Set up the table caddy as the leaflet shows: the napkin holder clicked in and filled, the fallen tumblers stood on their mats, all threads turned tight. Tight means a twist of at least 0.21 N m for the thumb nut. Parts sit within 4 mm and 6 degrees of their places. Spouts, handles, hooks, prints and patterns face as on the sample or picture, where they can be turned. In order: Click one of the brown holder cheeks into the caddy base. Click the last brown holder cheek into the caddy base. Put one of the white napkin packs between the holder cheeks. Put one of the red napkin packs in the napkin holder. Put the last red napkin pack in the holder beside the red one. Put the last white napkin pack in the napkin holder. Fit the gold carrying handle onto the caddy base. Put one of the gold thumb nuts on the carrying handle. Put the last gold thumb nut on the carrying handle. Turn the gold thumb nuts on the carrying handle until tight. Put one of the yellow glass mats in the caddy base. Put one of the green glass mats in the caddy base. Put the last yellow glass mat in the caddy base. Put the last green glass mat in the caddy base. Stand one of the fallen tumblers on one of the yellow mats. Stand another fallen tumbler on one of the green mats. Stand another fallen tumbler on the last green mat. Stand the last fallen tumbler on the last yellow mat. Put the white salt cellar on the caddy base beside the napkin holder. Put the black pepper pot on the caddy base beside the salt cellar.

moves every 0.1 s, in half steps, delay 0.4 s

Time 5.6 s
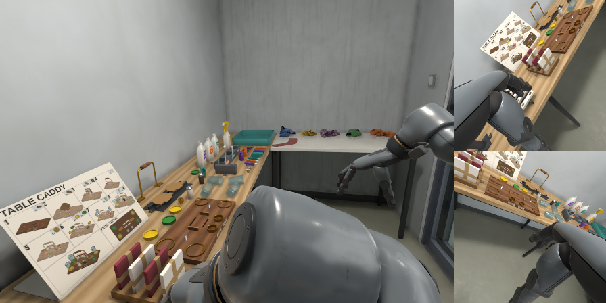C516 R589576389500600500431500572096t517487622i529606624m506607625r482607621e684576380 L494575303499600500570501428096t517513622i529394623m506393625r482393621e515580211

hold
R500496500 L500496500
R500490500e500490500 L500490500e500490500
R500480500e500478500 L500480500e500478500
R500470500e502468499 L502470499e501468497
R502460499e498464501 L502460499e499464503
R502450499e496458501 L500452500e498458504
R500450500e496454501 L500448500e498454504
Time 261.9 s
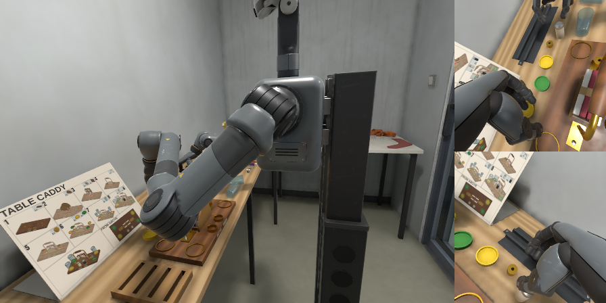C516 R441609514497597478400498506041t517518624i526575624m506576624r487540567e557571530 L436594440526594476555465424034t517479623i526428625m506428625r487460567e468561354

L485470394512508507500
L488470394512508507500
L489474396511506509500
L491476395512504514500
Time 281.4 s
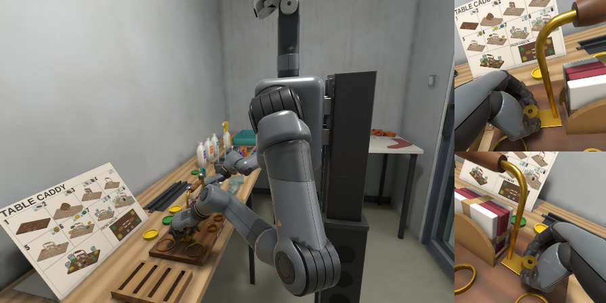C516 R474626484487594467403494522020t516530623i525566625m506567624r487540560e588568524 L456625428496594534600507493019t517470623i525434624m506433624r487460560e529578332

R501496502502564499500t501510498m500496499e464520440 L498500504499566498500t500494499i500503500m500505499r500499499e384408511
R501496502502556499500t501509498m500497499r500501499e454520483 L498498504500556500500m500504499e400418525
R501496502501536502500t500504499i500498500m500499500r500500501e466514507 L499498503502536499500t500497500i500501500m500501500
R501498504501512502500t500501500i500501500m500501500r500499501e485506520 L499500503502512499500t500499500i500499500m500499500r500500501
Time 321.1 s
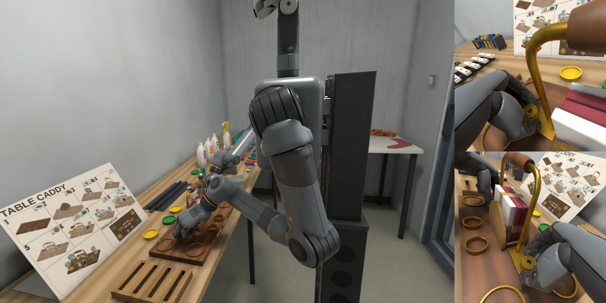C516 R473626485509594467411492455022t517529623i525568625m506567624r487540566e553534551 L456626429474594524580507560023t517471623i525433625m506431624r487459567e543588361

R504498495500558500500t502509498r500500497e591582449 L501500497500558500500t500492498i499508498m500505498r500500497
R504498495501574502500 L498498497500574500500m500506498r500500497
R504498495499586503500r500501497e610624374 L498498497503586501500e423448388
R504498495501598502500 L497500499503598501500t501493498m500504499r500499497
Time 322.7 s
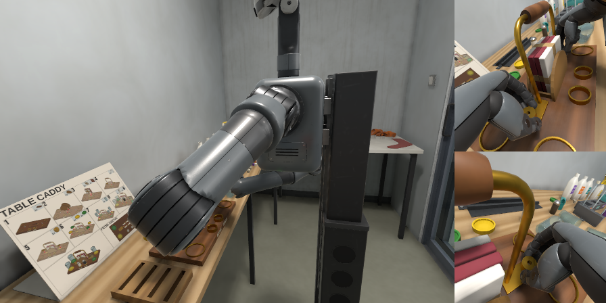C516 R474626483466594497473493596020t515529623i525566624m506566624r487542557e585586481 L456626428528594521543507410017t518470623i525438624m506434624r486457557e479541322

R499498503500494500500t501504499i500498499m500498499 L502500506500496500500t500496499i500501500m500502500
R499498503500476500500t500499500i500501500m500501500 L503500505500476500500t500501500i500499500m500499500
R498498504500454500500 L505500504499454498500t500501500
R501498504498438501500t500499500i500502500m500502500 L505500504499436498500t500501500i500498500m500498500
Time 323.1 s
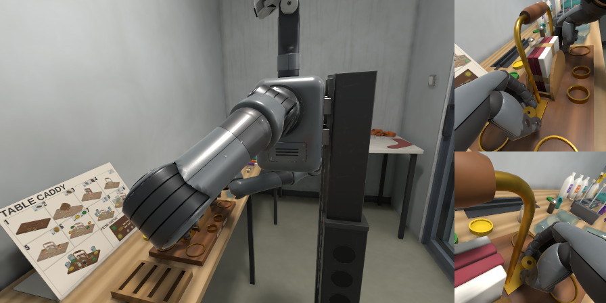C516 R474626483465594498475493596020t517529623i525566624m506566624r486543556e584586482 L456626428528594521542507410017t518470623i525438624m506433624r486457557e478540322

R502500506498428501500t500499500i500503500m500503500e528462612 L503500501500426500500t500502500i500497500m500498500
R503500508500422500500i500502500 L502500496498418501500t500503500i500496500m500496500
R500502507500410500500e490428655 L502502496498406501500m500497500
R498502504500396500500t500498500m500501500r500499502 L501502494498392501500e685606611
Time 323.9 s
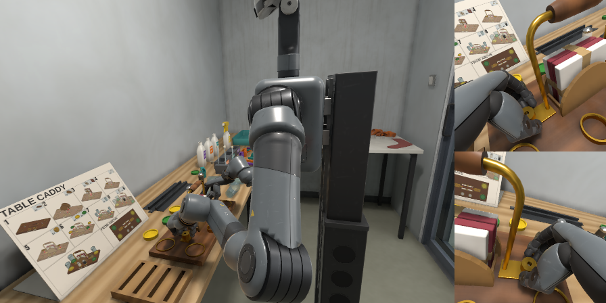C516 R474626483476594475415492553026t516526623i526569624m506569624r486543556e590574515 L457625429508594534591507460026t518474623i525434624m506428624r486457557e519572325

R496500505499450498500i500496500e417422542 L502502496500446500500t499497500i500500501m500502500e506514559
R499500503499458498500t500503500i500496500m500498500 L504502495499454498500t500495499i500501500m500504499r500500501e480514535
R499500503500464500500t500499500i500501500e420434521 L505500497499460498500t501492498i500504499m500506499r500500497e472514526
R501500504t501503499i500499499m500497499 L503500498t501491497i500506498m500505498
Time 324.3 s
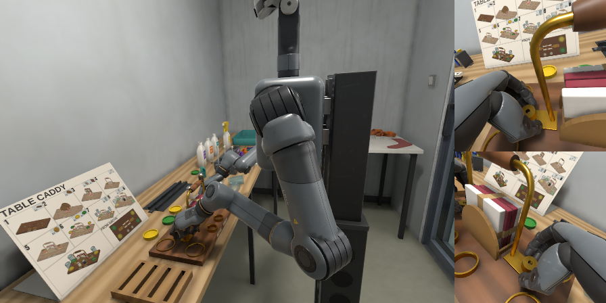C516 R474626484498594466401493487028t516525623i526570624m506570624r487541562e572550544 L456625430484594531596507527027t518474623i525433624m506427625r487458559e544585351

R504500502501504497500t501508498i500496499m500495498r500500497 L503500498500504500500t501491497i499508498m500506498r500500497
R506500498501526497500t501510498m500495498 L502500496500526500500r500500497e503492469
R505498497500540500500i500494499r500500497e579566477 L502500496500540500500m500505499
R505498497500546500500t501509498m500494498r500500497e583568470 L502498496500546500500t500491498r500500497
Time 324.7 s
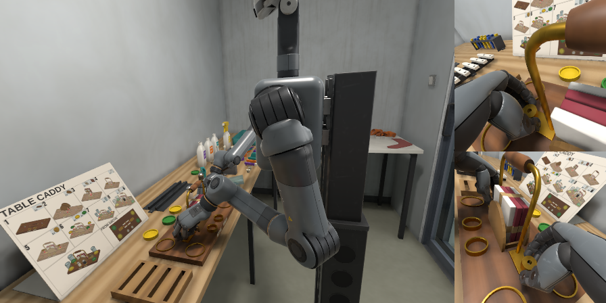C516 R473626484509594467411493456023t517528623i525567625m506567625r487540566e554535551 L456625429475594524581507559021t517469623i525432625m506430624r487459565e542588360

R504500495500554500500r500500497e588578455 L501500497500554500500
R504498492499570503500r500500497 L498500497502570499500r500499497
R505498494499584503500r500500497e613622382 L498500497503584501500e430452390
R504498495500598500500e598624346 L497500499503596501500
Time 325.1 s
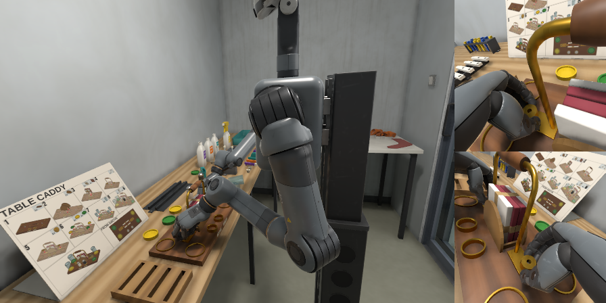C516 R473626485505594466405494468020t516530623i525568624m506566624r487540563e562541549 L456626429478594527588507547019t518468622i525433624m506431624r487459561e542587355

R502498496500606500500 L498500504503602501500t500495499i500504500m500503500r500499499
R502498496501602502500t504510498r500501498e538592319 L496500505502598499500i500503499m500504499
R501498497501590502500 L497500502502588499500t501494498m500505498r500499499
R501498497501580502500 L497500502502578499500t501492497i500502499m500506498
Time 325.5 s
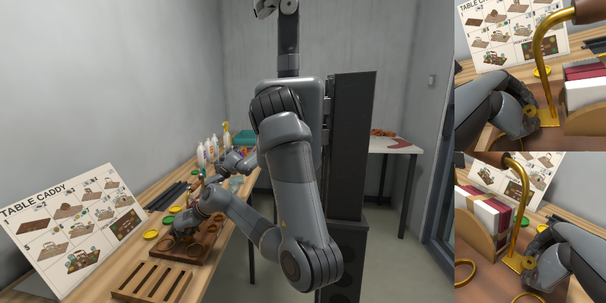C516 R474626484488594467401493515020t515529623i525567624m506566624r487540560e582561534 L456626429494594534600507500019t517468623i525434624m506431624r487459558e532580335

R499498498501570502500t503510497m500495498r500502499e471534394 L495498503502566499500t500492498i500502500e375400508
R498498497500560500500e461524425 L495498503501556497500i500503500e393414525
R499498498500542500500t501505499i500498499m500498499r500501500e467516459 L495498503500538500500t499496499i500501500m500502500
Rt500500501i500501500m500500501r500499501 L494500502500516500500t499501500i500498500m500498500
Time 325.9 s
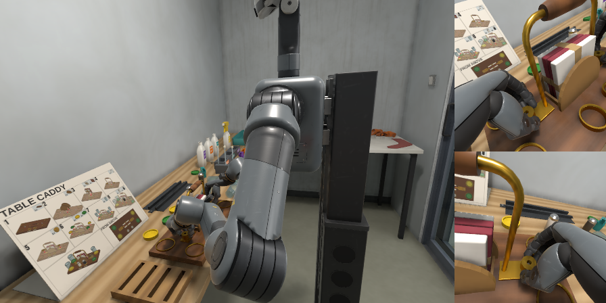C516 R474626483470594483435493576020t516529623i525567624m506565624r487541557e591581499 L457626429517594530575507435017t517467623i525437624m506431624r486458557e501559319

R498498504501490502500t500499500m500501500 L497500502499490498500i500497500m500497500
R498498504500464500500t500499500i500502500m500502500r500499500 L498500501499464498500t498501499i500496500m500496500
R502500506502444499500t500498499i500503500m500502499e529476582 L503500501500444500500t498501499i500496500m500496500
R502500506500432500500t500498500m500503500 L503500501500430500500m500499500
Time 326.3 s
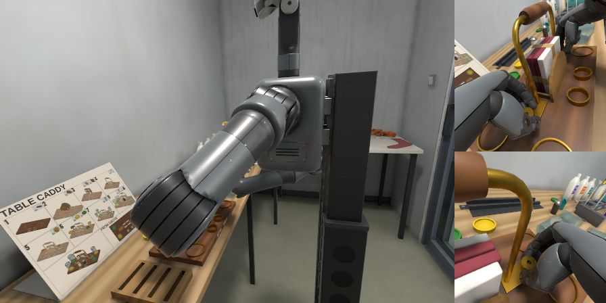C516 R474626483466594496472493596021t516529623i525567624m506566624r486543556e585586483 L457626429528594521544507411014t519467623i525440623m506433623r486457556e479542322

R500500507498426501500t500498500i500501500 L502500499498422501500m500502500
R500500507498416501500t500498500r500499503e501436640 L502502499498414501500
R499500506500402500500t501498500m500501500r500499505 L503502498498400501500
R496500505500396500500r500500507 L503502498498394501500e667592623
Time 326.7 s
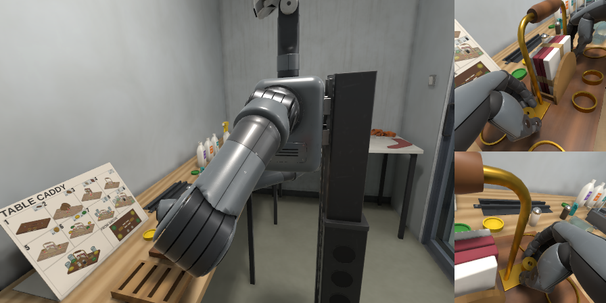C516 R474626483467594490451493587025t516526623i526569624m506568624r487541557e588584492 L457626429524594526562507422021t518471622i525435623m506429624r486457556e491552319

R497498507498404501500r500499506 L504500499498400501500m500502500
R497500507499416498500i500501500r500500505 L504500502497412499500t500503501i500497501m500499500r500501502e585542624
R496500508499430498500t500504500i500496500m500495500e398394582 L503500501497426499500t500500501r500502510
R496498508499446498500m500500501e415418549 L503500501500444500500m500499500e517518571
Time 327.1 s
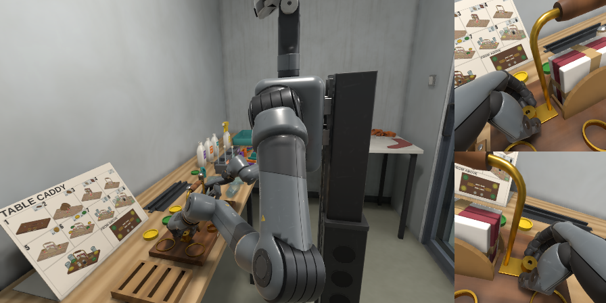C516 R474627483480594472409493542029t516524623i526570624m506570624r487540559e588571521 L457626429504594535596506472022t517471622i525434623m506429624r486457556e525575329

R498498501500456500500t500504500m500501500e422432531 L504500502500456500500t500502500r500501507e488514542
R498500501500460500500t500503500i500501500 L503500505500458500500t500498500i500503500m500502500r500500502e471514532
R498500504499474498500t500499500i500500501m500498499 L501498504500472500500i500505500m500504500r500500501e472510519
R499500506499494498500t500502499i500498499m500496499r500500499 L499500503500494500500t500498501i500501500
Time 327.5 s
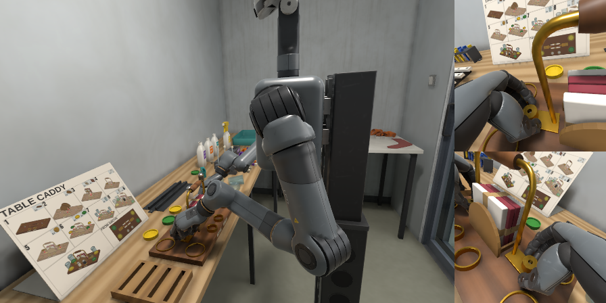C516 R474627484500594466402493480029t517524623i526570624m506569624r487540566e568547546 L456626429482594529593507535026t517472623i526430624m506429624r487459560e545585353

R503500498500514500500t500507498i500495499m500494499r500500497 L502500499500516500500i500499500m500504501e502496482
R507498495502532499500t501510497i499493498m500494498 L503498498500534500500t500499500i500502500m500501500
R506498498500544500500t501508498i500495499m500497499r500500497e586572473 L502498499500542500500t500495498i500506499m500502499r500500498
R503498498500548500500t503508498i500494498m500495498r500500497e583568465 L499500498500546500500t500496499i500505499r500500497
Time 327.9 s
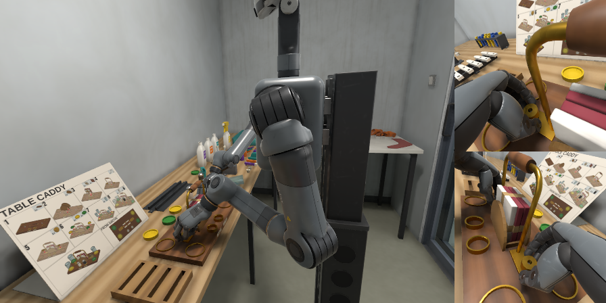C516 R473626485509594467411493454025t517528623i526569625m506570624r487540566e552533552 L456626429474594524579507561023t517471623i525431625m506430624r487460566e542588360

R504498495500560500500r500500497e592584444 L497500499500560500500t500496499i500505499
R503498493499576503500t503509498i499493498r500500497 L497500499503576501500t501495499i500505499m500503499r500500497
R503498493499588503500r500500497e610626367 L499500498503588501500t501493498i500505499r500500497
R504498495501600502500i500494499m500496499e589624332 L498500501503598501500r500500497
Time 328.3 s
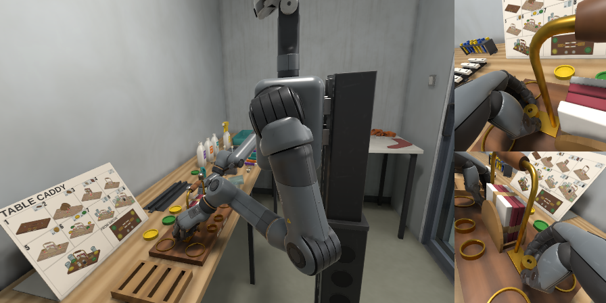C516 R474626485504594466404494472020t516530622i525568625m506566624r487540563e564543549 L456626429479594528590507544022t517470623i525431625m506431625r487460566e541586352

R502496496501606502500r500501498 L498500504502602499500m500505498r500500497
R501496497501598502500e523582329 L498498504502592499500t501494498i500503499m500506498
R499498496500588500500 L498498504502584499500t501493498i500503499m500507498r500499497
R499498498501576502500r500501499 L498498504502572499500t501492498
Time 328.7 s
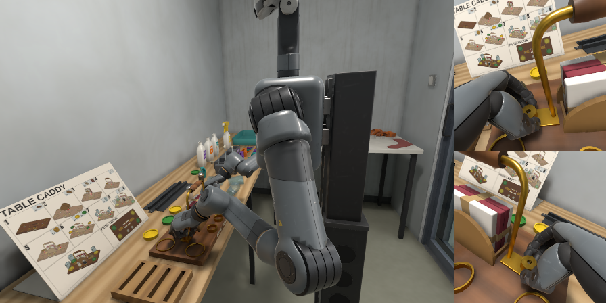C516 R474627484486594468403493522020t516530622i525567624m506565623r487541559e584564531 L456626429496594534599507492019t517468623i525434625m506431624r487459562e529578333

R500498500501564502500e470528407 L498498504501560497500i500503500r500499498e386408515
R502498499500554500500t503509498i500497499m500494498r500501499e466520443 L498498504501550497500t501490498r500499499
R501498502500534500500t504510498 L499498506502532499500m500505499r500499499
R501498502i500496499m500493498 Lt500490497
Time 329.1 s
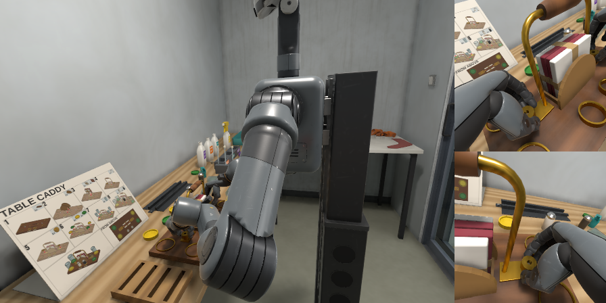C516 R474627483469594485440493580020t516529623i525566624m506566624r487541558e591582496 L457626429519594529571507430017t517468622i525437624m506432624r487459559e497557319

hold
Rm500495498
Rt502508498i500496499m500496498 Lt499491497m500503499
Rt501503499i500498499m500499499 Lt500497500i500501500m500501500
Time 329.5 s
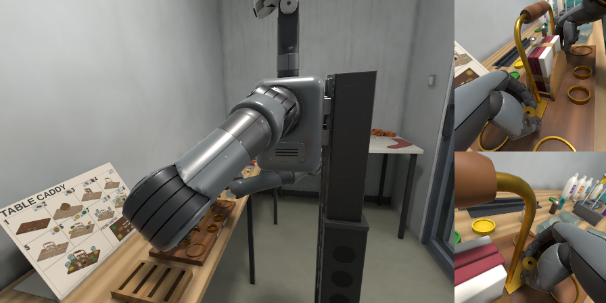C516 R473626483465594497473493596020t516529623i525565624m506566624r486543557e584586482 L456626428528594521543507410016t519469623i525439624m506433624r487458557e477540322

Rt500499500i500501500m500501500 Lt500501500i500499500m500499500
Rt500499500i500501500m500501500 Li500498500
Rt500499500i500502500m500502500 Lt500501500i500497500m500498500
Rt500498500i500503500m500503500 L501500502t500501500i500497500m500497500
Lt501503500i500496500m500496500
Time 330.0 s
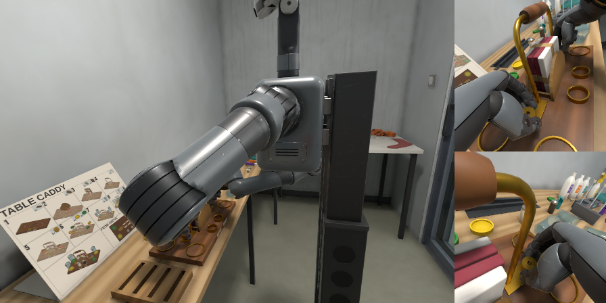C516 R474626483465594498474493596020t516529623i525566624m506566624r486543556e584586482 L456626428528594521542507410017t519470623i525439624m506433624r486457557e477539323

Ri500501500 Lm500498500
Rt501498500m500501500r500499502 Lm500501500
Rr500498506 Lt499502500i500497500m500501500r500501504
R500500500500498500500t500498500r500497507 L502502499500498500500t498502500i500497501r500502506
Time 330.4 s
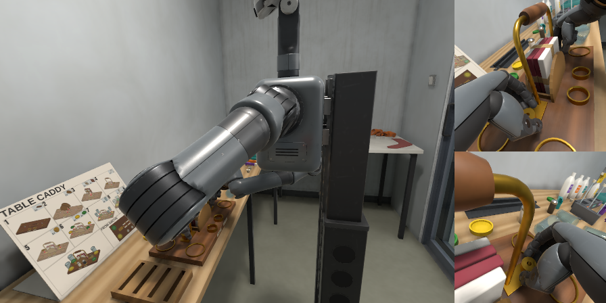C516 R474626483465594498474493596025t516527623i526569624m506568624r486543556e584586482 L456625429528594521542507410022t518473624i525436624m506431624r486457557e477539323

R501500502500480500500r500499506 L501502497500480500500i500497501r500502507
R503500501500456500500r500500504e527484564 L497500495499458498500r500501505
R504500499500444500500r500500503 L499498491500444500500r500500504
R504500502500436500500i500501500r500500502 L500498493498434501500
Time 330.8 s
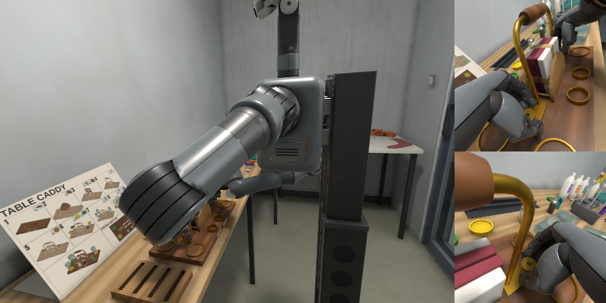C516 R474626483465594498474493596028t517525623i526570624m506570624r487541559e584586482 L456625429528594521542507410027t519475624i525433624m506430624r487458558e477539323

R501500504500424500500e517452617 L501500494498422501500e651610515
R498498504498432501500t500504500i500496500m500496500 L499500496498430501500t499495500i499506500m500504500r500500501
R498498504498464501500t500509500i499490500m500491500 L498502497498460501500t500489500i499512500m500510500
Rt500510500i499489500m500492500 Lt500488500i499509500m500511500
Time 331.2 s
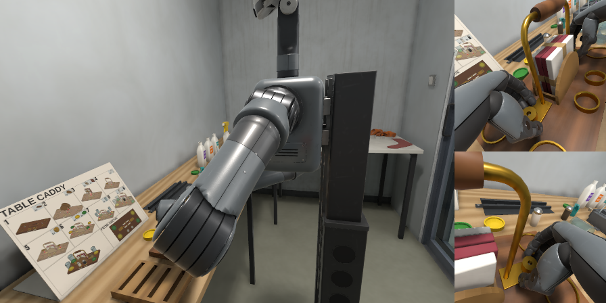C516 R474626483467594489450493586030t516524623i526570624m506570624r487540566e589584493 L456626428523593527563507423030t517477624i526430625m506430624r487460565e491551318

Rt501501500i500499500m500501500 Lt501496499i500503499m500501499
Rt502513496i500494497m500496497r500500498 Lt502480493i499508496m500505496r500500497
Rt504526489i499487494m500489494r500500497 Lt504467485i499515493m500512493
Rt505533485i499481493m500483492 Lt504465484i499519493m500515493r500500497
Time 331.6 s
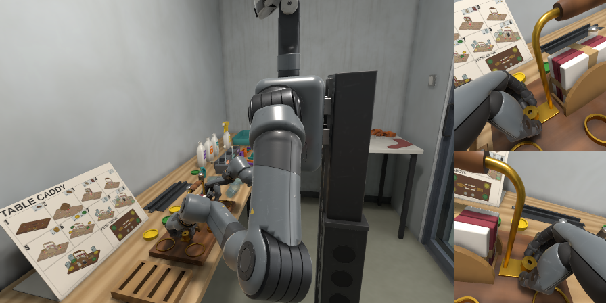C516 R474626483475594476419493558023t516527623i525568625m506567624r487540567e591575512 L456625428509594533590506457022t517473624i525434625m506433625r487460567e515568322

Rt505531486m500484493r500500497 Lt504465484i498521493m500518493r500500497
R499498498500512500500t505532486i498480493m500483493r500500497 L496500498500512500500i498521492r500500497
R501500497500536500500r500500497 L497500499500536500500r500500497
R501500497500556500500r500500497e498538412 L497500499502556499500r500500497
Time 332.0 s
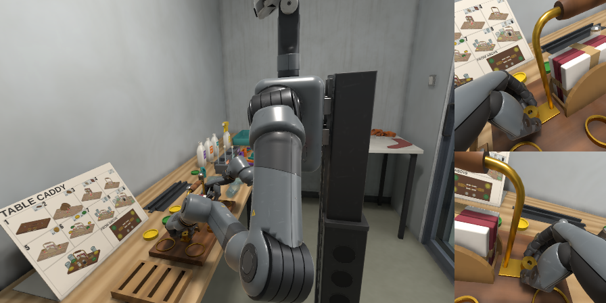C516 R474626483475594476418493557019t516531623i525567624m506566624r487540565e591575512 L456626428509594534590506457018t517470623i525435625m506434624r487460565e515569322

R501500497502562499500 L496502501502564499500
R501500497500562500500m500482492r500501497 L496500501500562500500t504466484i498519493m500518492r500499497
R502502499500556500500 L494500499500556500500
R502502499500550500500t511532486m500481491e469520434 L496500501500550500500e402416526
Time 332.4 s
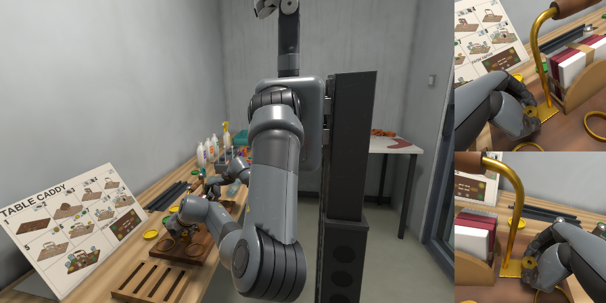C516 R474626483472594479426493566017t515532622i525566624m506565624r487540561e591578506 L456626428513594532585507447017t517470623i525436625m506435624r487460561e509565320

R503500501500534500500t512532486m500480491r500501499 L496500501500532500500r500499499
hold
Rt514532486r500501499 L497500499
hold
